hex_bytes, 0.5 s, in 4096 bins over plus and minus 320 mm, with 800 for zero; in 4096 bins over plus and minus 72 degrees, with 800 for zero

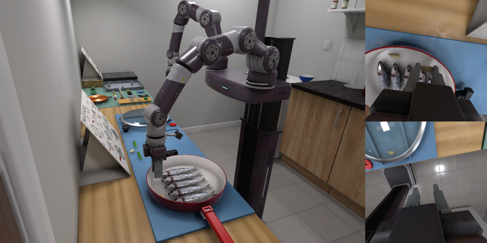R -56 406 1530, 0 100 0, -36 1 93, 35. L -82 509 727, 1 100 0, -32 0 95, 29. Base. Camera 577, 1 39 92, 100 -2 0

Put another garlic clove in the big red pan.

800802801800800800A188037F38737F38087E8B8F800800800
